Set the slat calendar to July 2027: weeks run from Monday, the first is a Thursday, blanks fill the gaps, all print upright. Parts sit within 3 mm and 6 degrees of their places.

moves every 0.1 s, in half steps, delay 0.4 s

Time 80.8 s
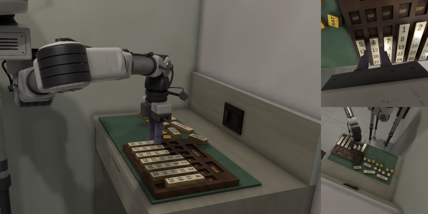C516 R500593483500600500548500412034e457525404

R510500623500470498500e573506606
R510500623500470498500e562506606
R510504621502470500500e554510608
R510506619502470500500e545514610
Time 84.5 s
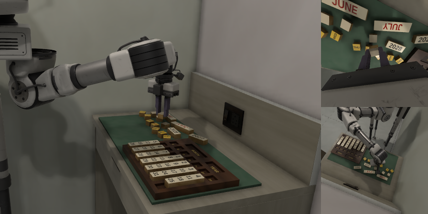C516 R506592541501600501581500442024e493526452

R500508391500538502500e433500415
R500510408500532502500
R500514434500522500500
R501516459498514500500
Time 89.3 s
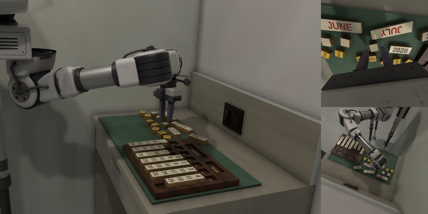C516 R510597545500600501563501423034e496532456

R500528500
R500524500
R500516500
R500508500500500500483
hold
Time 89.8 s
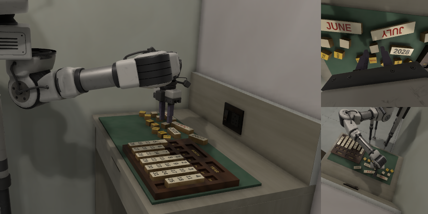C516 R510600545500600501563501423034e496534456

hold
hold
hold
hold
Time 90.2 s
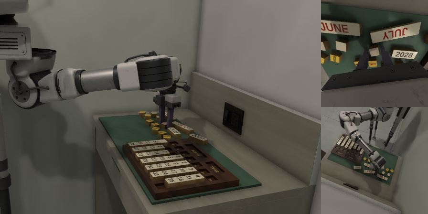C516 R510603545500600501563501423034e497536457

R500498500
R500486500500500500491
R500472498e496480501
R500462490e492474492
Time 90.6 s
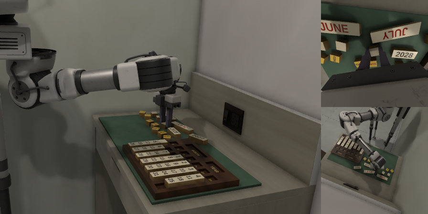C516 R510603545500600501563501423024e497536457

R499460475500504500500
R499464449500508500500
R502470425500512500500
R502478400500514500500e462484414
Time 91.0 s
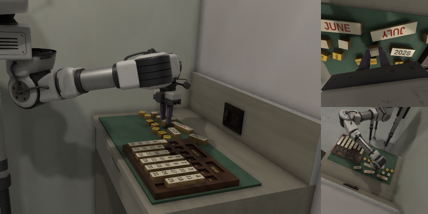C516 R510600545500600501563501423024e497534456

R501484385498516502500e450484401
R501490377498518502500e441488397
R499498377500518502500e435498397
R499502377500518500500e430504402
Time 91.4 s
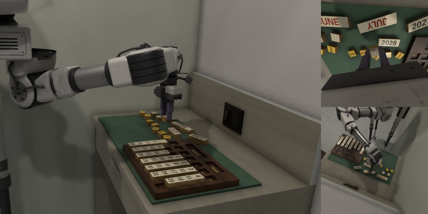C516 R510592533500600501558501419024e493530447

R500506379498518500500e427508412
R501510394498516500500e432508428
R499512412500512500500e441508444
R499514438500508500500
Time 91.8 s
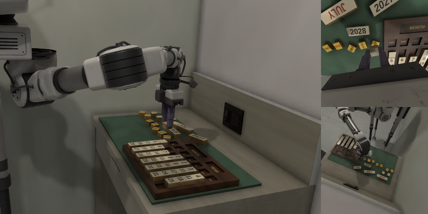C516 R510590508500600501547501412024e481528425

R500514461500506502500
R502510484
R501504496
hold
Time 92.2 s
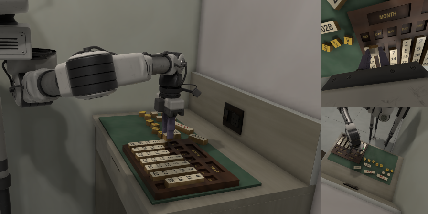C516 R510592486500600501538501407024e466530409

R500500500
hold
R500504500
R500510500
R500512500
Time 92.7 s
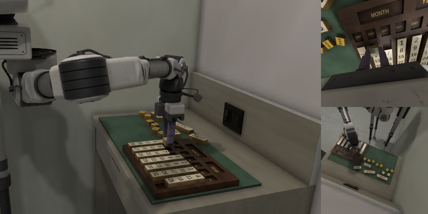C516 R510594483500600501536501407024e463531406

R500512500500500498500
R500512500
R500512500
R500512500
R500512500
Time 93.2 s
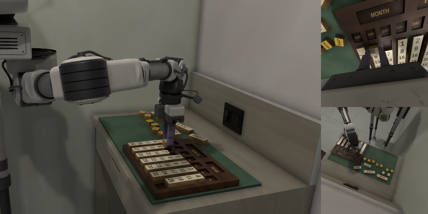C516 R510596483500600501536501407024e463532406

R500512500
R500510500
hold
R500502500
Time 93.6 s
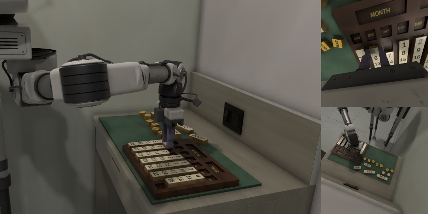C516 R510598483500600501536501407024e463533406

hold
hold
R500502500500500500510
R500502500500500500506
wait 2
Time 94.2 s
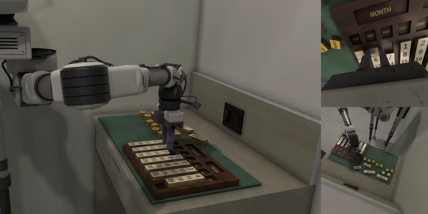C516 R510600483500600501536501407024e464534406

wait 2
R500496500
R500486500
R500478502
R499474512e506480511
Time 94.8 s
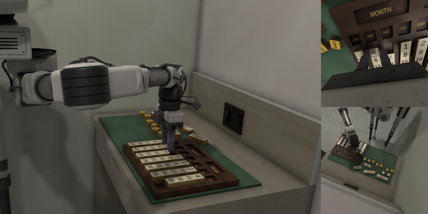C516 R510600483500600501536501407030e464535406

R498476526500502500500
R497480551500504500500
R496484573500504500504
R493488597500506500500e561482567
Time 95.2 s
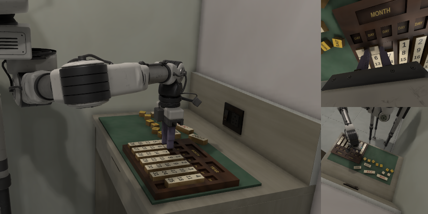C516 R510598483500600501536501407030e463534406

R492492609500506500500e566480580
R493496615500506500500e568484591
R492498617500508500500e564490592
R490500617500508500500e558492599
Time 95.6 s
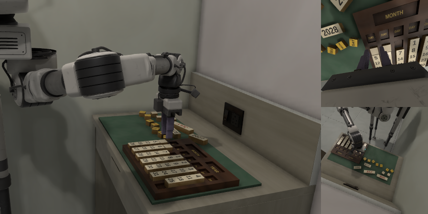C516 R509593496500600501534501406030e470530412

R491500615500508500500e551496602
R493500615502506500500e544498606
R493502615502506500500e536500604
R490504617502506500500e531504609
